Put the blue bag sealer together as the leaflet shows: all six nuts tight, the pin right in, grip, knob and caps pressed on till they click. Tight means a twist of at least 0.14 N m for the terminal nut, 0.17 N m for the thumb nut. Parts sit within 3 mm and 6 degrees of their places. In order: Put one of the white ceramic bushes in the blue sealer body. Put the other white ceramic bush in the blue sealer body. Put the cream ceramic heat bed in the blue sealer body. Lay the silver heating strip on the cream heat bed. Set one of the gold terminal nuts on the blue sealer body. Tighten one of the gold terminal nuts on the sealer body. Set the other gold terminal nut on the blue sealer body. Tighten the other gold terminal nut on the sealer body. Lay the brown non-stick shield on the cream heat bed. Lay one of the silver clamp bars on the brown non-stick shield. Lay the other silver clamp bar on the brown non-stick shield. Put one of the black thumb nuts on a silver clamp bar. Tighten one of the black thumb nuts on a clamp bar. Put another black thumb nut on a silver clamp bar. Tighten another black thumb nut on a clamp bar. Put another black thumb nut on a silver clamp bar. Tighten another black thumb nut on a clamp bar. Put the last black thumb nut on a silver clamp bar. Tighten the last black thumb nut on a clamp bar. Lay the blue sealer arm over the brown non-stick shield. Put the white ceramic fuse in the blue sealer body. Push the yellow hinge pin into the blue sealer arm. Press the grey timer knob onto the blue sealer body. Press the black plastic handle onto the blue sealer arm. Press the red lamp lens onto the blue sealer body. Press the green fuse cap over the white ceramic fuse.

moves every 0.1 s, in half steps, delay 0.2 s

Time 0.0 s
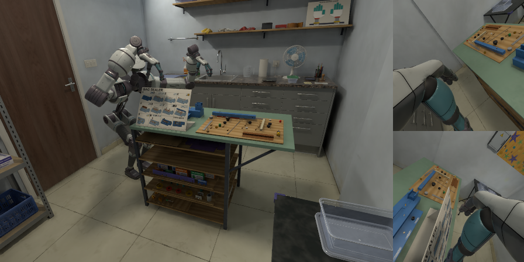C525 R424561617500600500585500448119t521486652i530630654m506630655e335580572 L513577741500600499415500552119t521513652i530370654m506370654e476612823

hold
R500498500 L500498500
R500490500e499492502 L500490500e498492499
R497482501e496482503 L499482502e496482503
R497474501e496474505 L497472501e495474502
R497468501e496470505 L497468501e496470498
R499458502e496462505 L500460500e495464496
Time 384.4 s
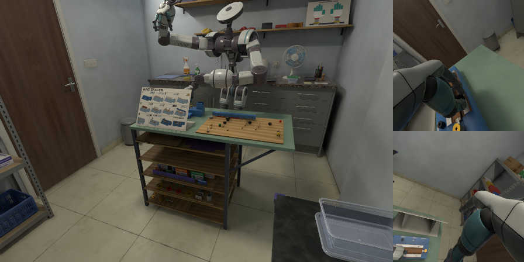C525 R440480680500600500438500422119t521486652i530630654m506630655e421494787 L475624667489599499591510460010t527457653i535424655m507429653e613567627

hold
L497504510501504498500
hold
hold
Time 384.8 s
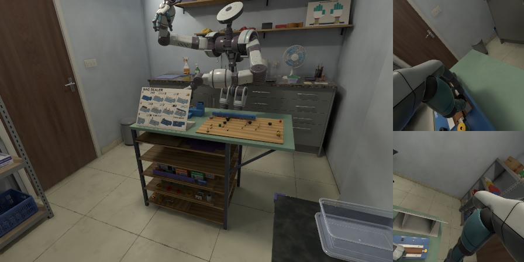C525 R440480680500600500438500422119t521486652i530630654m506630655e421494787 L475624666488599501585511448010t525457653i534423655m508430653e611564626

L499500502500500500500
Li497519493m501506497
Lt495474490
Lt507483494i498512496m499508496
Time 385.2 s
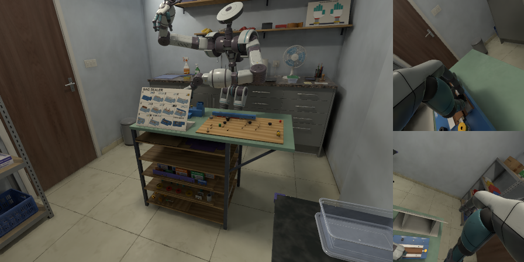C525 R440480680500600500438500422119t521486652i530630654m506630655e421494787 L474623666488599501585510448003t520451651i534425655m508430653e611564626

Lt508482493m499508496
Lm499508496
Lt508486494i498509496m500505497
Lt506499500i499501499m500497500
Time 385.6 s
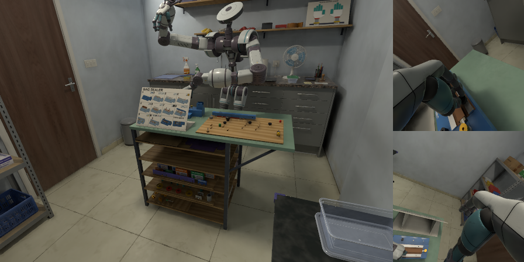C525 R440480680500600500438500422119t521486652i530630654m506630655e421494788 L474623666488599501585511448000t516447650i534429654m508432652e611563626

Lt505513503i500493501m501490502
Lt505517504i500491501m501488503
Lt505520504i500490501
Lt505519504
Li500499500m500499500
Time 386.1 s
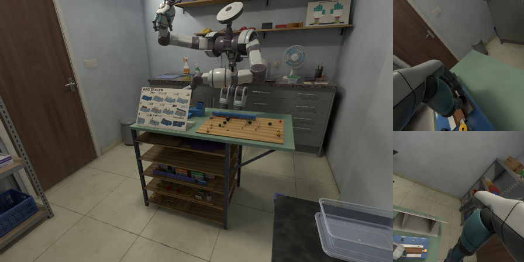C525 R440480680500600500438500422119t521486652i530630654m506630655e421494787 L474623666488599501584511447008t519452650i534424654m509424654e611564626

Lt499500500
Lt498496499
Lt498495499
hold
